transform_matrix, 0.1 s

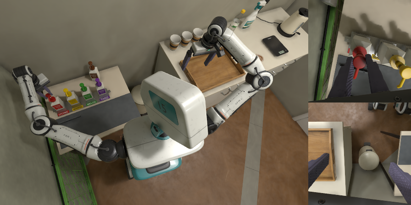R 359 -290 521, 0 0 -100, 0 100 0, 128. L 526 564 226, 0 1 -100, 52 -86 0, 26. Base. Camera -61 159 1231, 34 -22 -91, -29 -95 12
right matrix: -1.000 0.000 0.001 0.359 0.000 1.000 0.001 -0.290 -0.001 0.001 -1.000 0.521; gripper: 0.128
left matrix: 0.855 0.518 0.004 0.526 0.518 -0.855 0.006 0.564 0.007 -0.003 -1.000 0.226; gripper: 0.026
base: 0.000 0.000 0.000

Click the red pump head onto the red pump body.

right matrix: -1.000 0.000 0.000 0.360 0.000 1.000 0.000 -0.289 0.000 0.000 -1.000 0.521
left matrix: 0.856 0.517 -0.001 0.526 0.517 -0.856 0.003 0.564 0.001 -0.003 -1.000 0.212; gripper: 0.014
